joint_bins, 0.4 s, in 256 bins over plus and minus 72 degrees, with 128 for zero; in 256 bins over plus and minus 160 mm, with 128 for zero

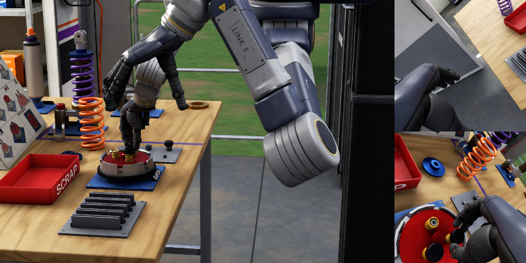R joints 19 88 -115 97 59 -93 141, 464 -136 90, 0 -1 -100, 57 -82 1, 25, tips 13 27 123, 24 66 125, 6 66 125, -9 40 61, -21 40 55. L joints -85 -66 143 127 86 -111 15, 305 370 328, 0 0 -100, -100 0 0, 96, tips 15 12 123, 21 -106 124, 4 -106 125, -13 -107 122, -28 -104 102. Torso joints 565. Base. Camera 61 1433 603, 14 -95 -29, -99 -15 -1

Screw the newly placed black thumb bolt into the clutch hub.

152 144 110 151 92 189 76 76 129 126 129 128 130 128 128 130 128 128 128 131 128 128 131 128 128 128 128 128 128 128 255 128 128 128 128 128 128 128 128 128 128 128 128 128 128 128 127 128 128 128
